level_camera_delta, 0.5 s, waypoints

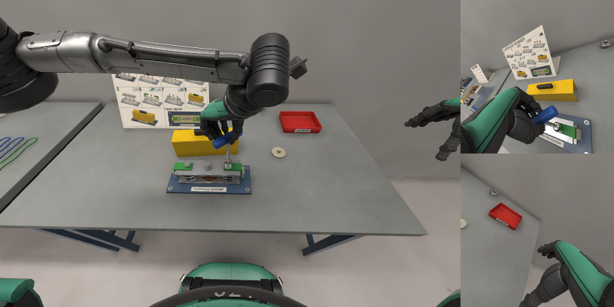R 487 267 278, 0 100 1, 17 -1 99, 96, tips 15 -12 123, 21 106 124, 4 106 125, -13 107 122, -28 104 102. L -7 273 292, 1 100 2, 64 1 -77, 15, tips 13 -30 124, 21 -59 126, 4 -60 125, -12 -60 122, -27 -60 109. Base. Camera 1288, 0 76 65, 100 0 0

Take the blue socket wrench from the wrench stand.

R500501500500500500500t500500500i500500500m500500500r500500500l500500500 L500501500500486500485t504472489i499516493m501505498r501506498l499503499 B500500500
